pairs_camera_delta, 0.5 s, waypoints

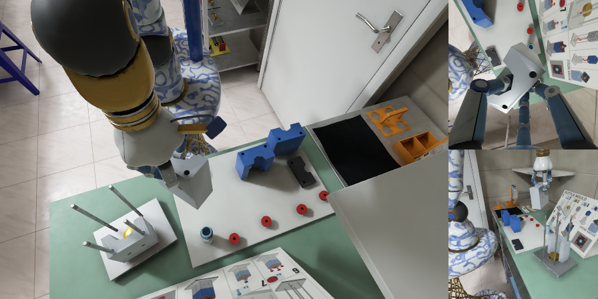R -92 39 403, 7 55 83, -49 75 -45, 12, tips 0 -22 146, 1 8 144, -9 8 142. Base. Camera 1535, 3 -50 -87

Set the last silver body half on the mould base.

position x=-68 y=-10 z=-33 rotation rx=+2.7 ry=+27.9 rz=+38.7 grip=+10 thumb thumb_x=+0 thumb_y=+31 thumb_z=-18 index index_x=-28 index_y=-24 index_z=-32 middle middle_x=+25 middle_y=-17 middle_z=-21 | base forward=+0 left=+0 turn_left=+0.0
